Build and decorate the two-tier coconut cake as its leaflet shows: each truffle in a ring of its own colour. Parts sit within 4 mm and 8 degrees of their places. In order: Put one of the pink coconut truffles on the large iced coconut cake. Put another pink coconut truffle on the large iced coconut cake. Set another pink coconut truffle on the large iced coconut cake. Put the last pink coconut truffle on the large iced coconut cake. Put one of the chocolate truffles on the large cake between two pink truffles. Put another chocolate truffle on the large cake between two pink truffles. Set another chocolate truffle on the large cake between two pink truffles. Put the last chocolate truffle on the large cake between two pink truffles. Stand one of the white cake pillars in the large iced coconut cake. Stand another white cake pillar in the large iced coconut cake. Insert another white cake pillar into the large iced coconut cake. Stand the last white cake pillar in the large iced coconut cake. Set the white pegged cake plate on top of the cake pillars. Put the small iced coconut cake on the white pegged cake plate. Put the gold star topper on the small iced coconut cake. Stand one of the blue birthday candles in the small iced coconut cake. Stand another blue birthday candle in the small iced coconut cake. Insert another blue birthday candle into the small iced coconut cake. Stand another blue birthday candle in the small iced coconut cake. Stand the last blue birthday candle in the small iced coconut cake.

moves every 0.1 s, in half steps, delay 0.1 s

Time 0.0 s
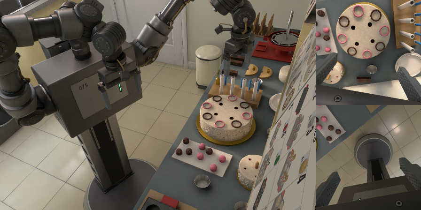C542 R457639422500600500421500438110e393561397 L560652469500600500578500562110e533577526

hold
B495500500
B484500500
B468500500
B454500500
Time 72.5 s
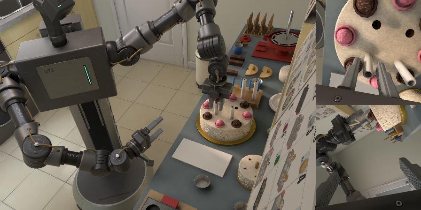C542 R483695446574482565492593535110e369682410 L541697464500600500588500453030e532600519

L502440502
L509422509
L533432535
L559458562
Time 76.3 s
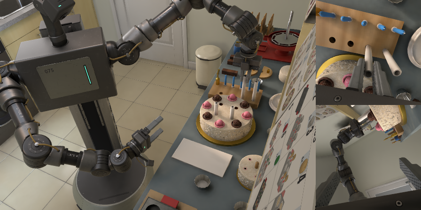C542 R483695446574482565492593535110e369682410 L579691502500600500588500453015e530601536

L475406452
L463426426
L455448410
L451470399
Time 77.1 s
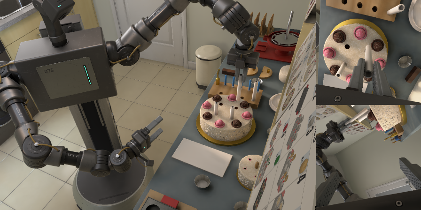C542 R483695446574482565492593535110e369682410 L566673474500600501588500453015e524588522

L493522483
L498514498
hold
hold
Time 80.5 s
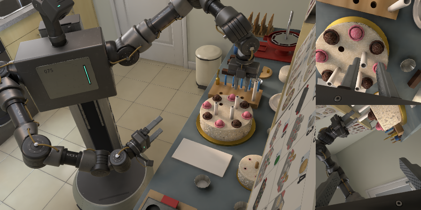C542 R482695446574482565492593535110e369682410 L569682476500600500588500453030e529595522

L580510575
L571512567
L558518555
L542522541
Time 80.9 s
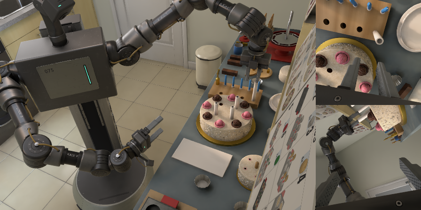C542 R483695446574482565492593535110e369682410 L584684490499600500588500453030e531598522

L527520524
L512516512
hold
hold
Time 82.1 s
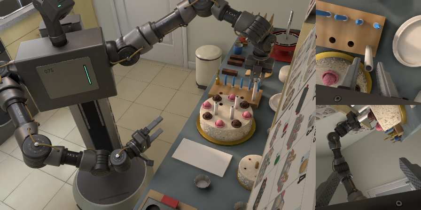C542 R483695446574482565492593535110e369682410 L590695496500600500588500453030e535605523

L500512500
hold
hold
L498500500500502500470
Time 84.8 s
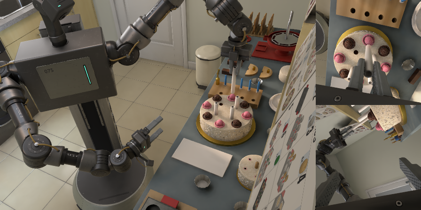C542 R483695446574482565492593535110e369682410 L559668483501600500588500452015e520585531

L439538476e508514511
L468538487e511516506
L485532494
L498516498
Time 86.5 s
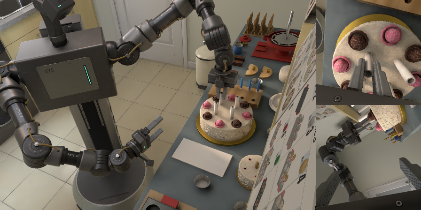C542 R483695446574482565492593535110e369682410 L549697479500600500588499453015e531600533

hold
L500500500
hold
L500500500500500500515
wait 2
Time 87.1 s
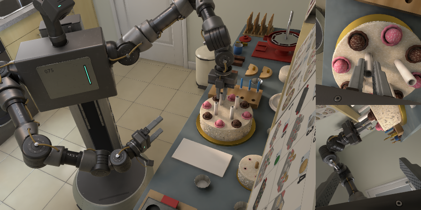C542 R483695446574482565492593535110e369682410 L549697479500600500588500453015e531601533

hold
hold
hold
L500490500
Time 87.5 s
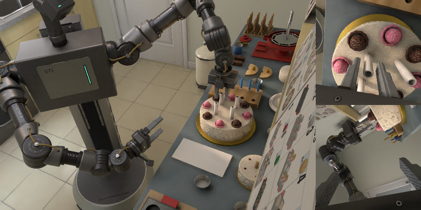C542 R483695446574482565492593535110e369682410 L549697479500600500588500453030e531601532

L500476500
L502450500
L502422502502502500500
L523430510507516497487
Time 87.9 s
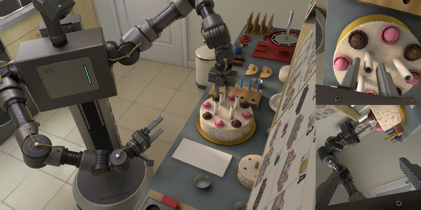C542 R483695446574482565492593535110e369682410 L549693479500600500588500453030e529599533

L557476521514538490500
L589528528519554485500
L605554530521562481500
L607556528519564479500e517514454
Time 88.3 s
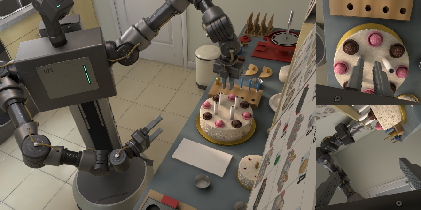C542 R482695446574482565492593535110e369682410 L558686482506600506577499436017e527593528

L602550522518564476500
L599544513514564474500
L597540501512564472500
L597538490508564471500
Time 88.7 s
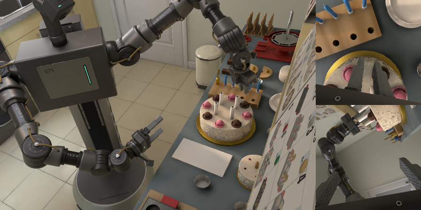C542 R483695446574482565492593535110e369682410 L577696486523597512545500411017e530596521

L596534480507564471500
L593528474503562470500
L590526469501564470500
L590528467497564469500
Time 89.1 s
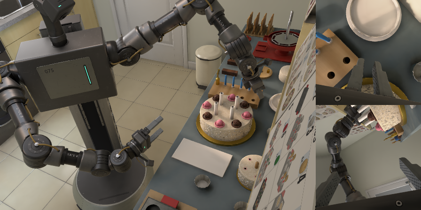C542 R483695446574482565492593535110e369682410 L595703483543590502505500400017e534603520

L592532466492564471500
L588536465492558474500
L578538465491546478500
L559538471494532485500
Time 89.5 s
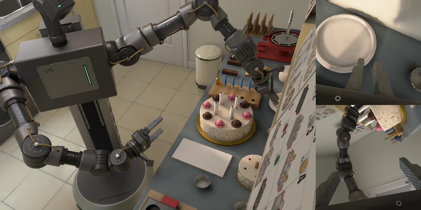C542 R483695446574482565492593535110e369682410 L612708477555581480466500406017e538613524

L538532479495516491500
L518520487
hold
L500502498
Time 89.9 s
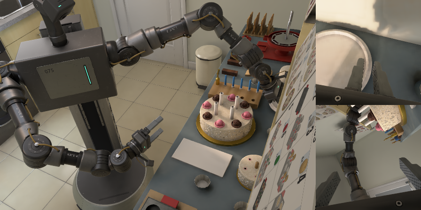C542 R483695446574482565492593535110e369682410 L621714472557577470453500412017e541623525

hold
L500500500
L498502500
L496512501
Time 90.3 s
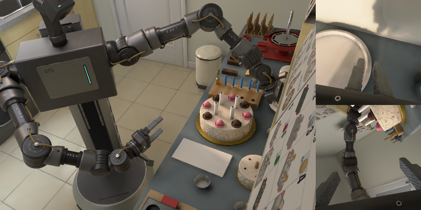C542 R483695446574482565492593535110e369682410 L621715472557576469453500412017e541624525

L494522501
L496528499
L503524496
L504516499
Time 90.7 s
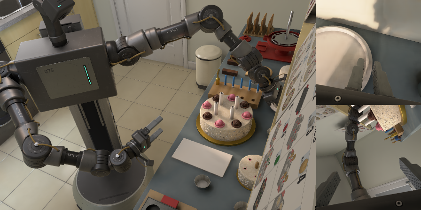C542 R483695446574482565492593535110e369682410 L620718472557576469453500412017e542626525

hold
L498500500
L498500500500500500483
hold
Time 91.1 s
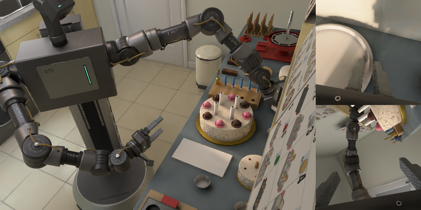C542 R483695446574482565492593535110e369682410 L621720472557576469453500412017e542628525

hold
hold
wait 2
L498484500
L496466499
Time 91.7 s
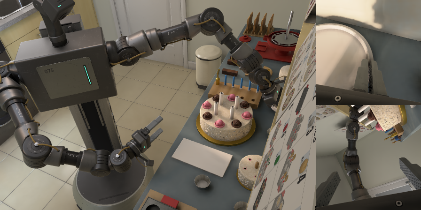C542 R483695446574482565492593535110e369682410 L621720472557576469453500412004e543628525

L478440497498500498500
L454424495499500494500
L423422490498498490500e467402507
L401430483496496489500e463406506
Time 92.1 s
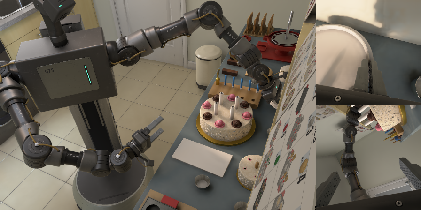C542 R483695446574482565492593535110e369682410 L617712471558575469453500412004e540619525

L394430476
L400422468
L408414464502500500500
L409414462
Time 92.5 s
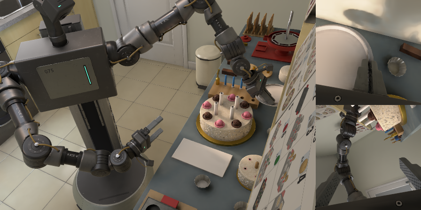C542 R483695446574482565492593535110e369682410 L599698468562572468455500411004e532602526

L403420461504502503500
L395430462503502505500
L387444460505502507500e458446481
L380456461503502507500e477470492
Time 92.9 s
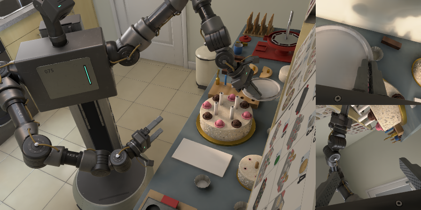C542 R483695446574482565492593535110e369682410 L581683461561573469454501411004e523587524

L376470463503502507500e494492497
L377480469501502504500e500498486
L389494473501502504500e499496467
L406502478e502496460
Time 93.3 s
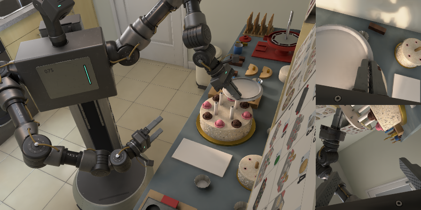C542 R483695446574482565492593535110e369682410 L558676455558576470453501412004e520583522

L444514485
L475522492500500502500
L496518499
L500508500
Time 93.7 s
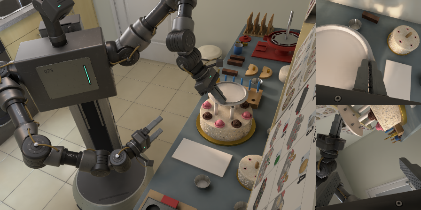C542 R483695446574482565492593535110e369682410 L545678452557576470453501412004e520583515

hold
hold
hold
hold
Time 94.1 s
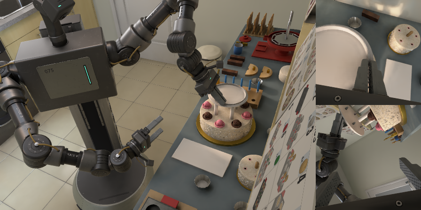C542 R483695446574482565492593535110e369682410 L545679452557577470453500412004e521584515

L502512502502500498500
L502524502503498496500
L500532500503498496500
L500530498
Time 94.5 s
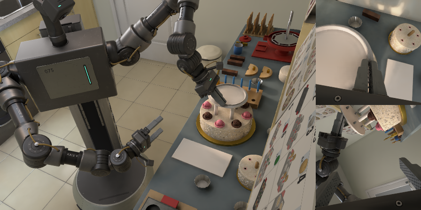C542 R483695446574482565492593535110e369682410 L546681452557577471453501412004e522584513

L500524500
L500518502
L500508502
hold
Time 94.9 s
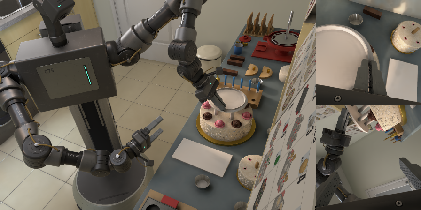C542 R483695446574482565492593535110e369682410 L546686452558576471454502411004e524587508

hold
L500500500500500500518
hold
hold
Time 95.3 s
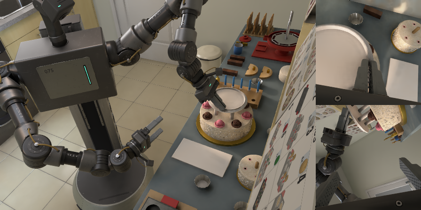C542 R483695446574482565492593535110e369682410 L546687452558576471454502411004e524587508

hold
hold
hold
L500492500
L500478500
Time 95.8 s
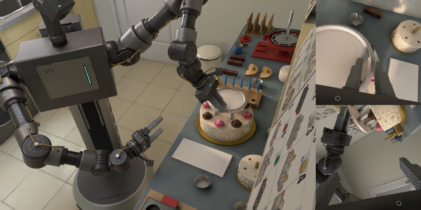C542 R483695446574482565492593535110e369682410 L546687452558576471454502411022e524587508

L502466484500504498505
L507462455499512496500
L514476419495522493500
L521502392493528493500
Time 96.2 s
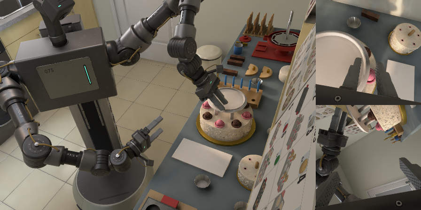C542 R483695446574482565492593535110e369682410 L546682449558575470451502413027e522585509

L524528380491532493500
L525540376491532493500
L528544381489530492500
L531548387491526493500
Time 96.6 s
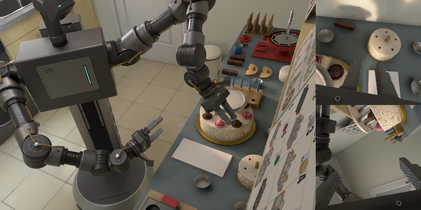C542 R483695446574482565492593535110e369682410 L551685427554571455436501423027e529594503

L535552404493520495500
L538554423494512497500
L532546446496506499500
L523534467
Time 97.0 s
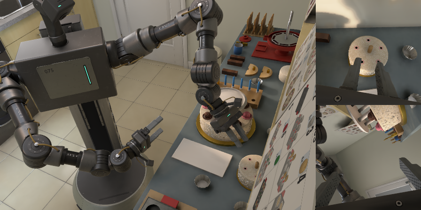C542 R483695446574482565492593535110e369682410 L557694409550567446426500433027e534606494

L513518484
hold
hold
hold
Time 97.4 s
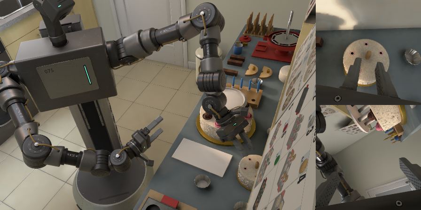C542 R483695446574482565492593535110e369682410 L561699404550567445426500433027e535610490

L503508494
L508516487
L517526478
L524532473
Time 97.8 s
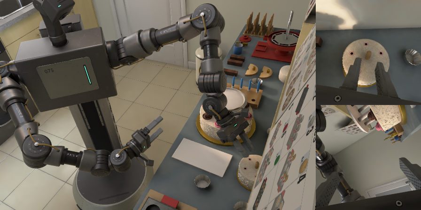C542 R483695446574482565492593535110e369682410 L561700403549567445426500433027e535611489

L527536470
L525534471
L518526476
L512516486
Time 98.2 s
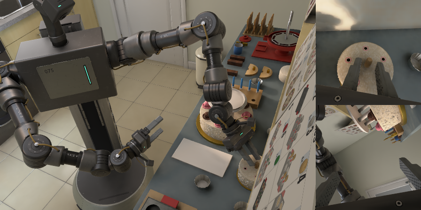C542 R483695446574482565492593535110e369682410 L566706398549567445426500433027e534615482

hold
L502502498
hold
L500500500500500500496
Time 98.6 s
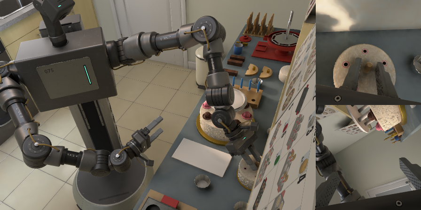C542 R483695446574482565492593535110e369682410 L568709396549567445426500433027e534617480

hold
hold
L498500502500500500496
hold
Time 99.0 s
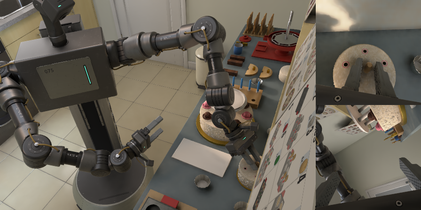C542 R483695446574482565492593535110e369682410 L568709396549567445426500433019e534617480

L500500500500500500496
L500498500
L500498500500500498496
hold
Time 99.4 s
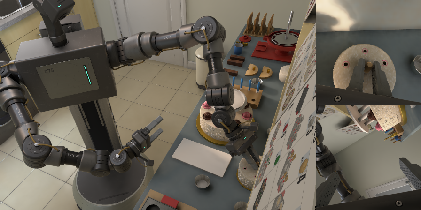C542 R483695446574482565492593535110e369682410 L568709396549567445426500433012e534617480

L498500500500500500497
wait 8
L500500500500502500497
hold
L500500500500500500500
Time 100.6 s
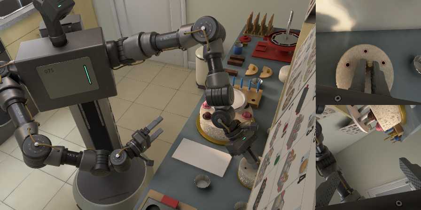C542 R483695446574482565492593535110e369682410 L568709396550567444425500433011e534617480

hold
hold
hold
hold
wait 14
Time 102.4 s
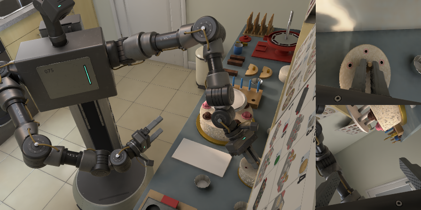C542 R483695446574482565492593535110e369682410 L568709396550567444425500433009e534617480

hold
L498500500500500500497
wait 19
L500486500
L498468502
L493436507
L481414517
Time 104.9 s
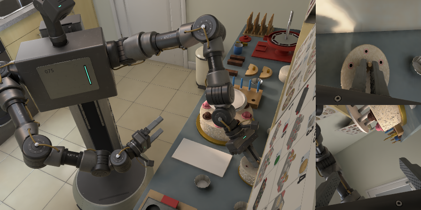C542 R483696445574482565492593535110e369682410 L568706396549567445425500433009e534616481

L464402539
L449404557
L445410568
L446414573e486442579
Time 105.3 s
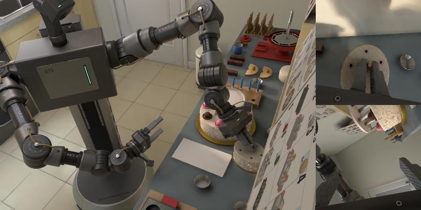C542 R483695446574482565492593535110e369682410 L561689404549567445425500434009e533606491

L454416578500498500500
L459418581500496500500
L470420589500494498500
L480422594498494498500
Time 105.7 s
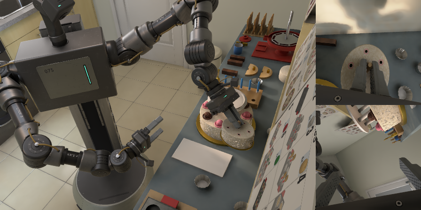C542 R483695446574482565492593535110e369682410 L552674418550567445426500433009e530596507

L488428603498492500500
L496438609498492500500
L503454616500492500500
L508466619500494498500e470514629
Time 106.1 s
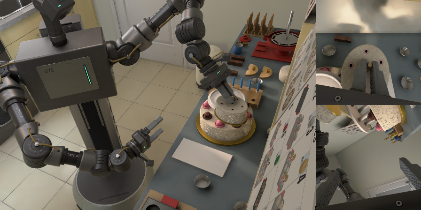C542 R483695446574482565492593535110e369682410 L550662438552567447429500429009e526592527

L512482619500494498500e466524628
L515496616e463534624
L512516595500496500500
L509530570500496500500
